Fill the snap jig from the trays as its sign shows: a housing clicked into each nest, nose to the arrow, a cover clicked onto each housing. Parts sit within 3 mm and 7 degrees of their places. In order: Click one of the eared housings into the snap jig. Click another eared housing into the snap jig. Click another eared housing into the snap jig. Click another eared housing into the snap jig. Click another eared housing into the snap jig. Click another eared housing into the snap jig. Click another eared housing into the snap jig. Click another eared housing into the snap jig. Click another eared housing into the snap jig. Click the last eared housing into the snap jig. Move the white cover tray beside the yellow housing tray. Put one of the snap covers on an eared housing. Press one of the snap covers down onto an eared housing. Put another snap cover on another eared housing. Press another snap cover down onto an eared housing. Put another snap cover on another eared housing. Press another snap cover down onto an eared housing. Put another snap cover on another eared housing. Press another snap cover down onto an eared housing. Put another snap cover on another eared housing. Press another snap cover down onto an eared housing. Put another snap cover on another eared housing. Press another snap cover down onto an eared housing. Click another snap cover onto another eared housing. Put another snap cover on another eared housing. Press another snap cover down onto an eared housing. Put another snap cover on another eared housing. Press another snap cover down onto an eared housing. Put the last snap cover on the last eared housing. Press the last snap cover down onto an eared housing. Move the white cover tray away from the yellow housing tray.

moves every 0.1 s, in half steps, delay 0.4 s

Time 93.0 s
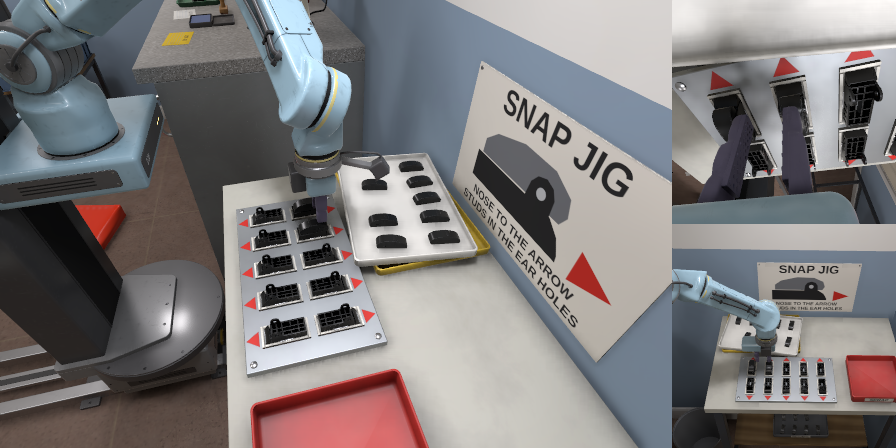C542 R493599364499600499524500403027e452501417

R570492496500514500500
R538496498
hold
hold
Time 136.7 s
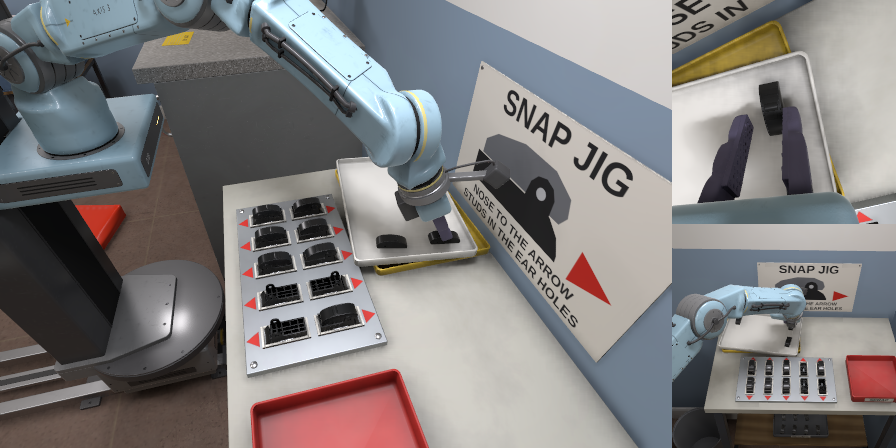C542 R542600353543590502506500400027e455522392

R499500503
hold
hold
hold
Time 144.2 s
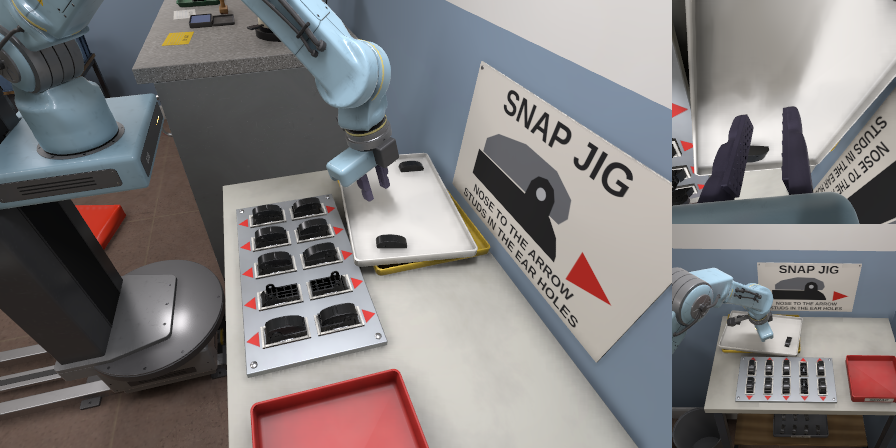C542 R520595380525597505571478567027e443496393

R536500567486438504500
R526500547489454502500
R513498522494474501500
R504500511
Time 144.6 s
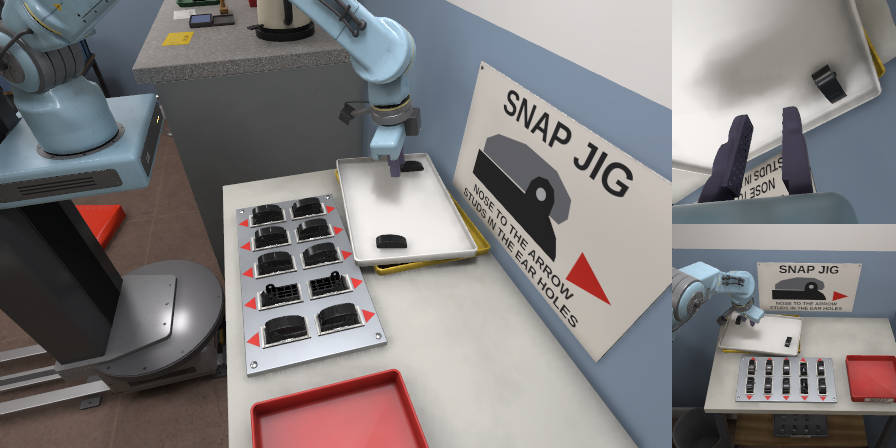C542 R529595397520598503524492597027e450502402

R500500500
hold
R502502499
R503512501
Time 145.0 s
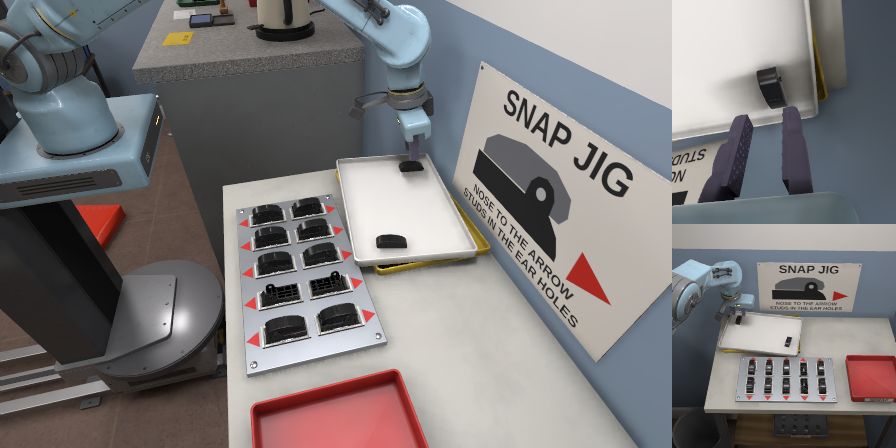C542 R535595408516599501489501599027e454507407

R504526500
R506534499
R504534500
R504526502502500499500
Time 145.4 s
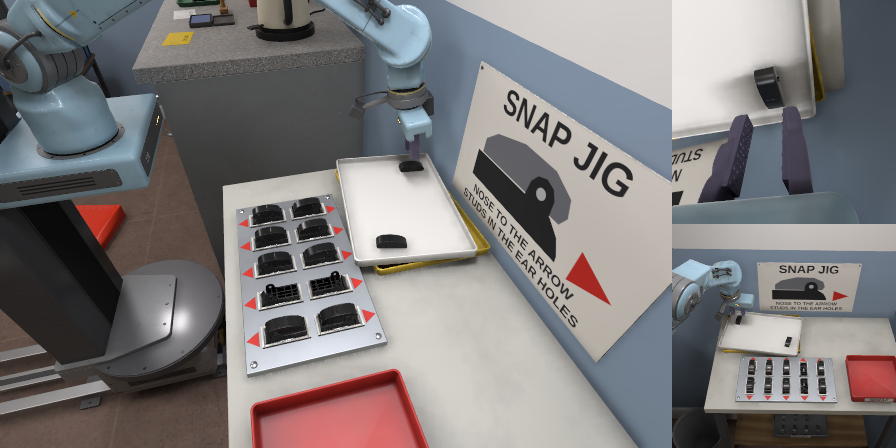C542 R535595408516599501488501599027e454507407

R503516501502500499473
R502508496
R501502495
hold
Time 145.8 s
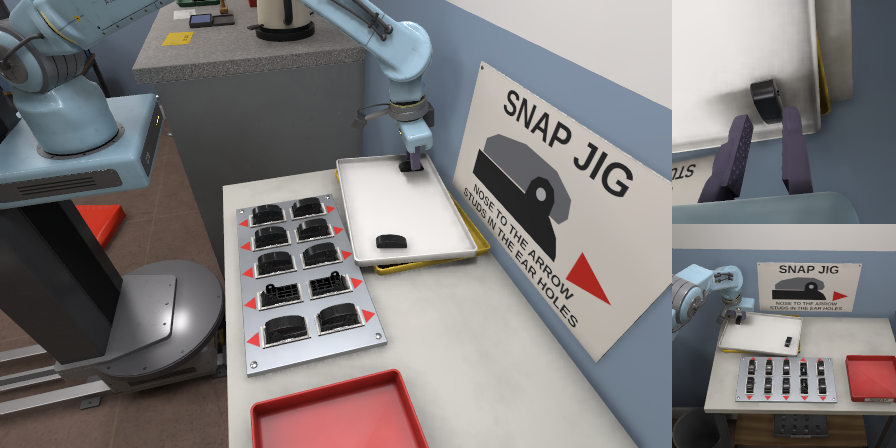C542 R536601408516599501488501599027e456511407

hold
hold
hold
R495480491501510502500
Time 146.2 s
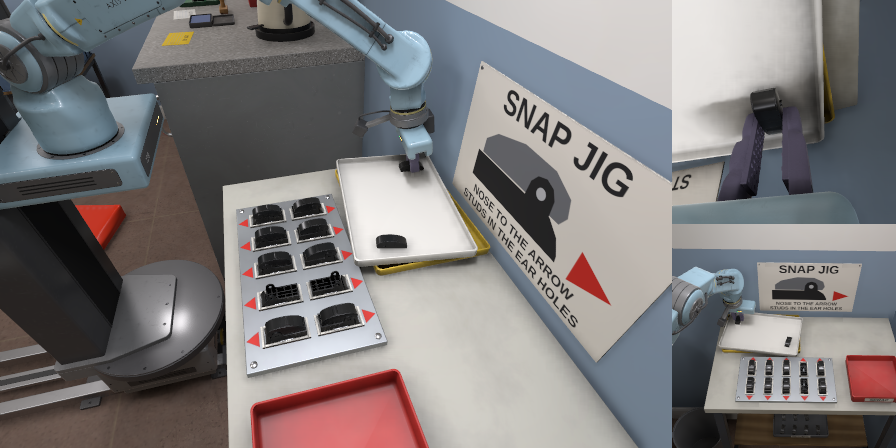C542 R537604408517599502488500599016e456513407

R489462478505526504500
R480462458510548508500
R472480442514566512500
R470490434515576514500
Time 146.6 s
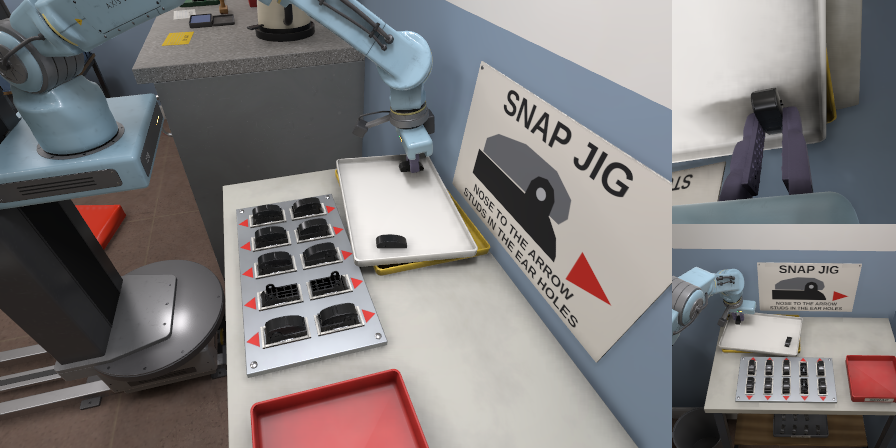C542 R537604408517599502488500599015e456513406

R468496431514580515500
R465500430509580515500
R465500430508578516500
R464500428508580516500
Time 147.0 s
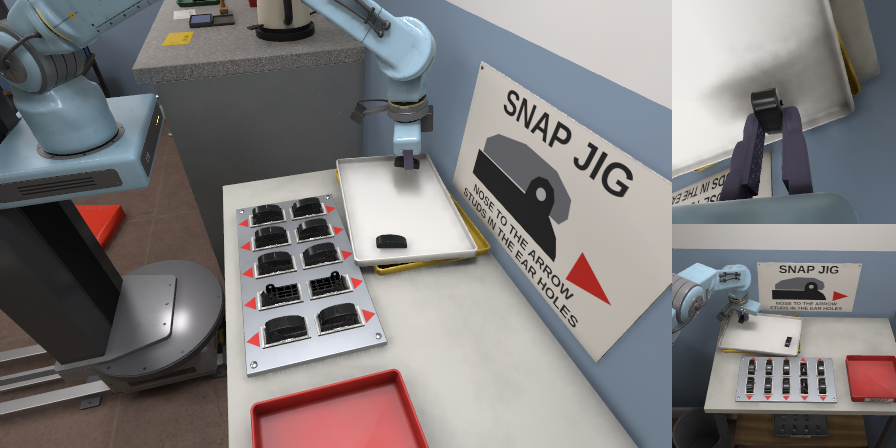C542 R533597400512599504521494597015e454509404

R465502426508580516500
R464502428506578517500e495514468
R463502427502580520500
R460502426501580521500
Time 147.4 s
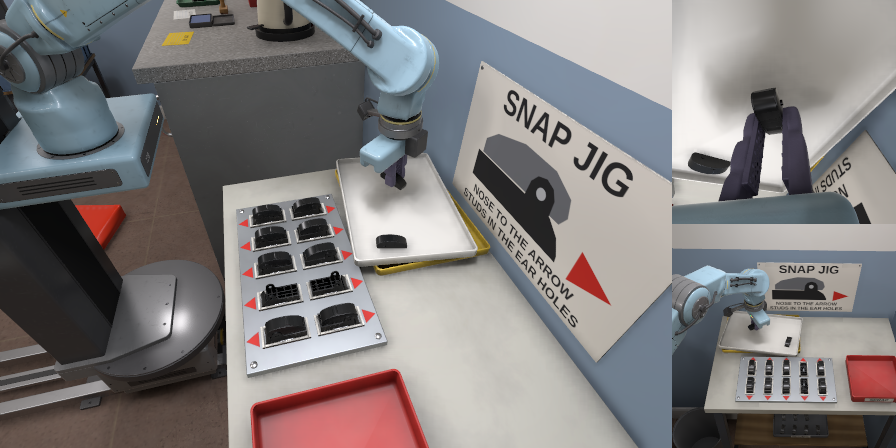C542 R525596384504600506574493567015e452508399

R461500428501578521500
R459502427498578520500
R457502428496578521500
R457500428494578522500
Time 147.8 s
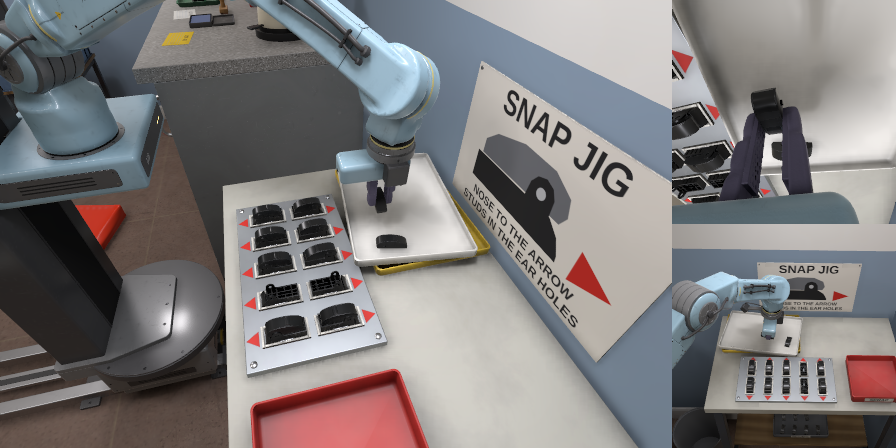C542 R517597369496599510599503513015e451511393

R456502426494578522500
R455504429492578521500
R455506433490576522500
R464510444491562520500
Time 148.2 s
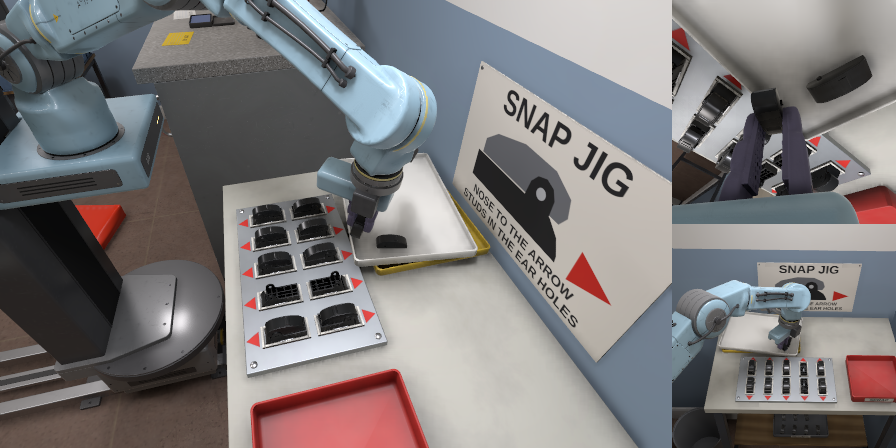C542 R509597353488598513588517455015e451515388

R473516458493546516500
R485512479495524508500
R496504493
hold
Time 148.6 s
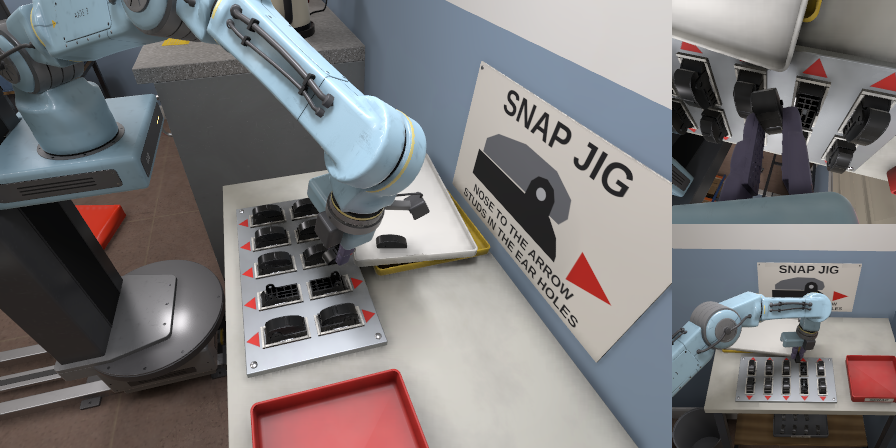C542 R499597338480597517545524414015e450523380

hold
R500508500
R502514499
R502512496
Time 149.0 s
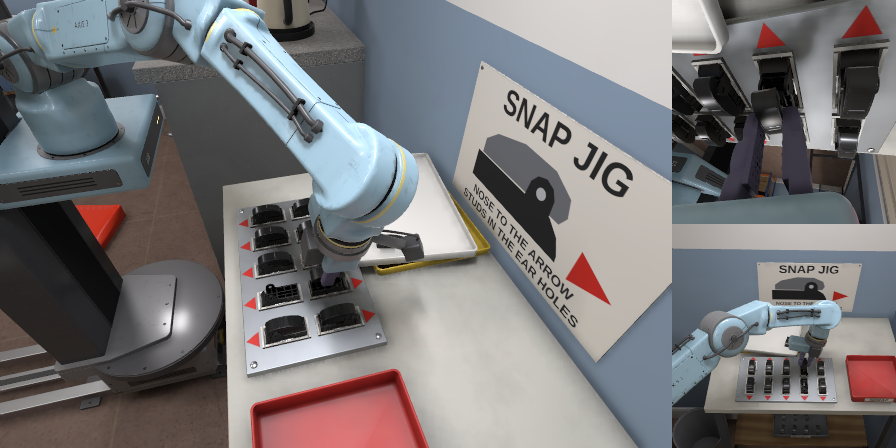C542 R495599332477596517523523406015e450527377

R503504493497500499500
R501504495486500497500
R501506497475500494500
R499508498471500490500
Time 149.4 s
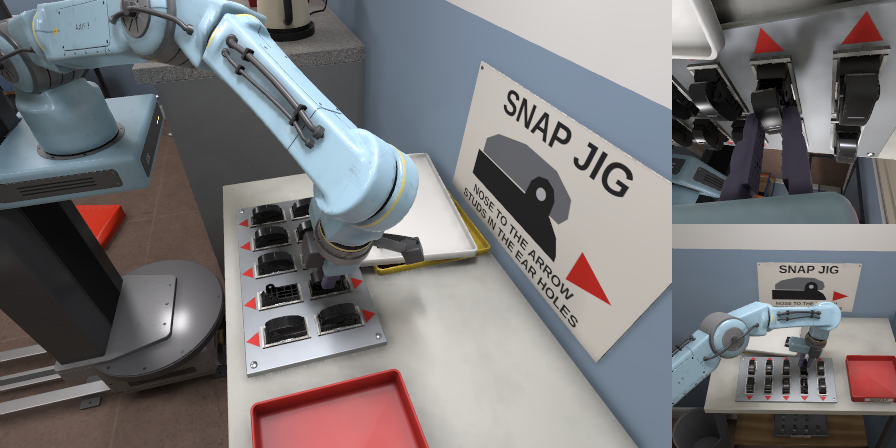C542 R496601332477596517524523406015e450528377

R499508498474502488500
R499504498484502493500
hold
hold
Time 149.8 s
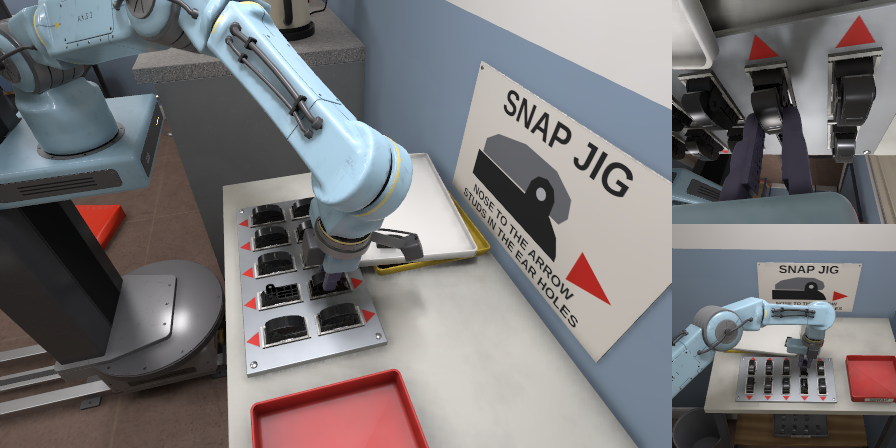C542 R496602332480598506525511404015e451525381

R500500500
hold
hold
hold
R500500500500500500511
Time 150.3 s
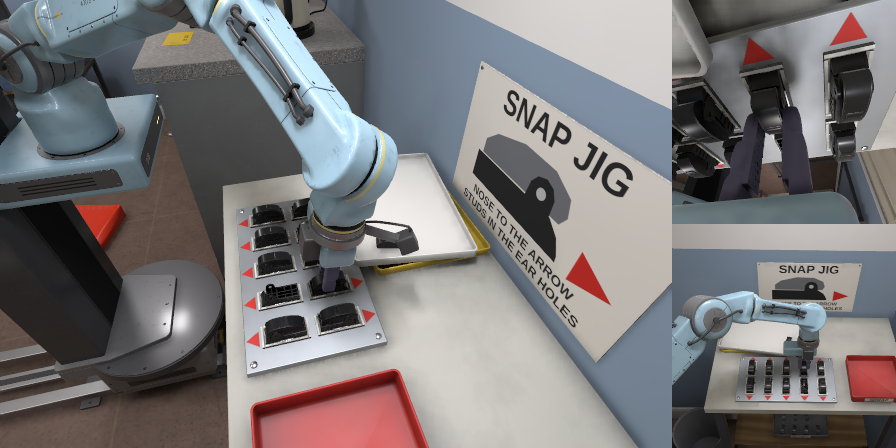C542 R496603332485599497524500403015e452518387

hold
hold
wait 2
R501488497
R501474495
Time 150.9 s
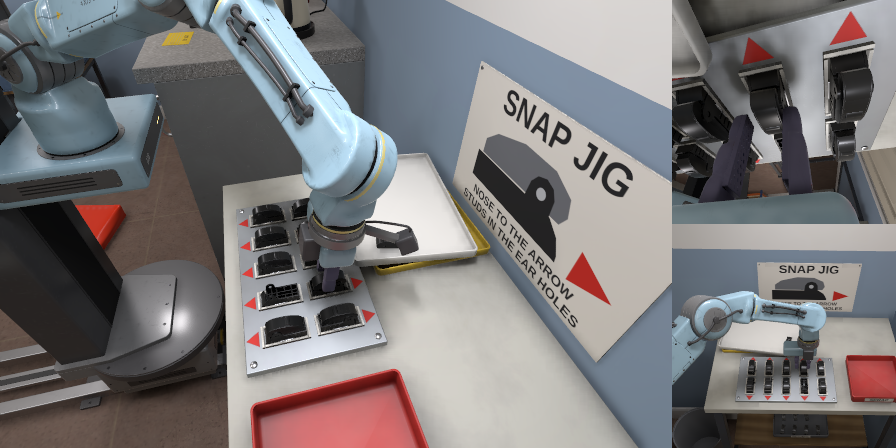C542 R496603332485599497524500403027e452518387

R499476510499498503500
R498494532
R499510529499500503500
R498516508
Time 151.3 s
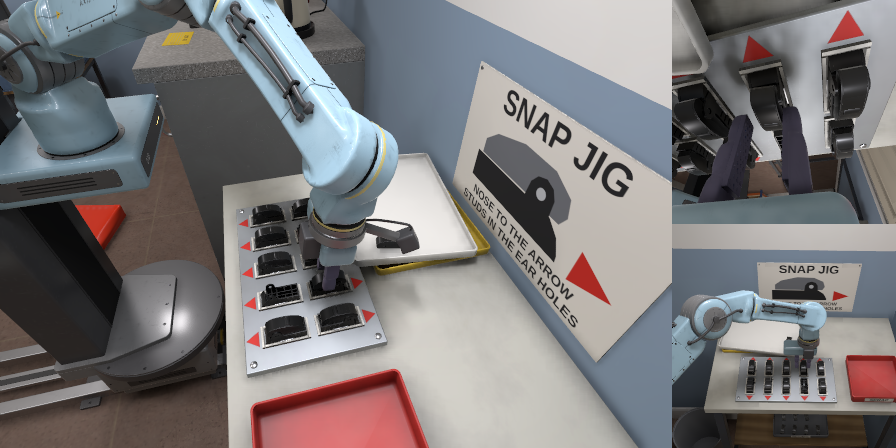C542 R496601331485599496524500403027e452518387

R498520497
R496530498
R496532498
hold
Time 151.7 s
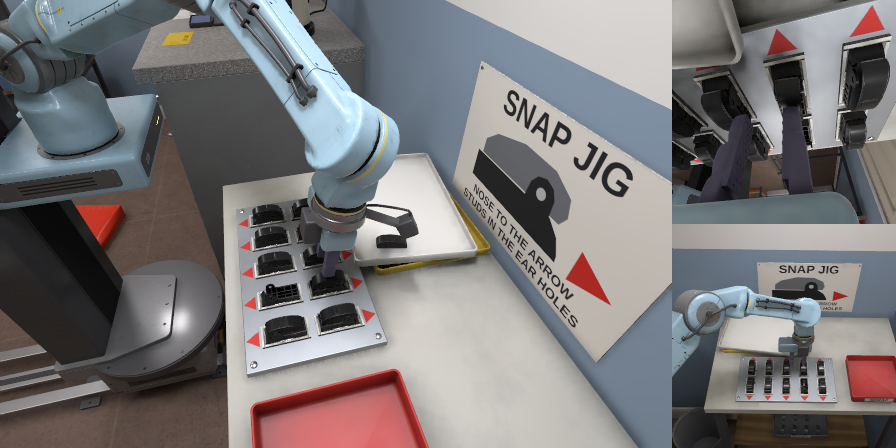C542 R496599336483598496525500403027e452515391

hold
R497506499
R504486502500502500500
R532480518500508493500
R564482536500516488500
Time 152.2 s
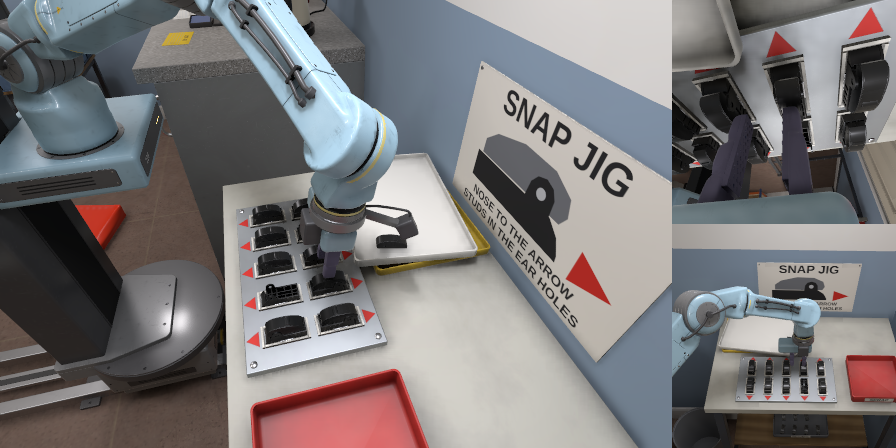C542 R496600335484599495525499403027e453515391

R585492549502524487500
R593490554502526485500
R583490548502524485500
R568494539503518486500
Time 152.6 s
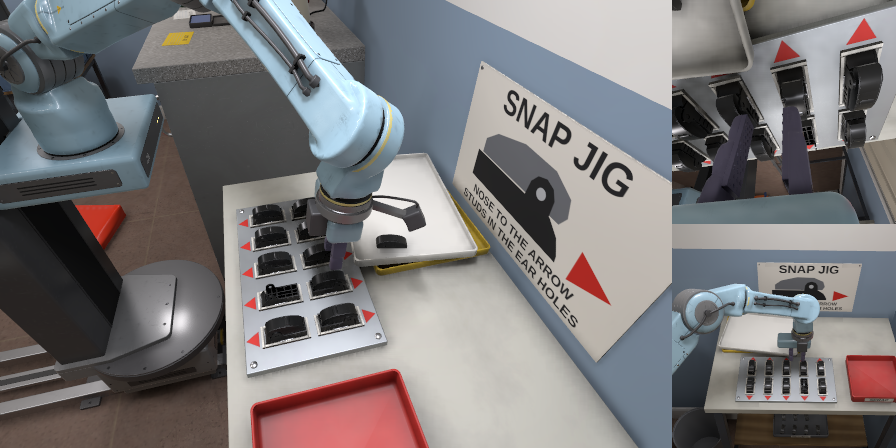C542 R500597338487599496521499402027e453514392

R538498521503510493500
hold
R502500499
R500498500499500498500
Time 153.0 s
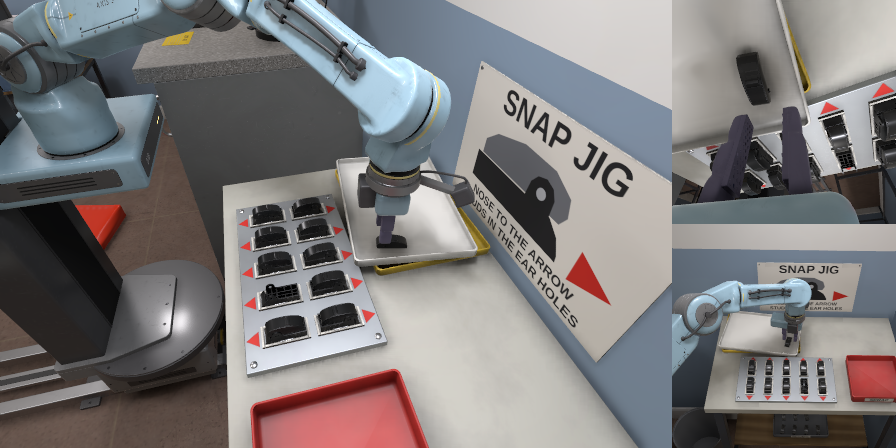C542 R518595349497600499503499400027e456521395

hold
hold
R499514498
R499528498
